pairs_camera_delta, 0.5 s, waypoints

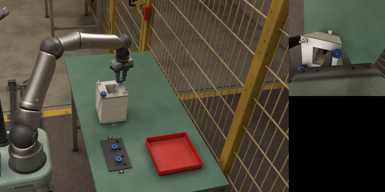R -123 -86 1854, -10 78 61, 81 -29 51, 28. Base. Camera 1281, 10 -79 -61

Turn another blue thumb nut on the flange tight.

position x=+2 y=+1 z=+0 rotation rx=-5.6 ry=+44.0 rz=+34.2 grip=-28 | base forward=+0 left=+0 turn_left=+0.0
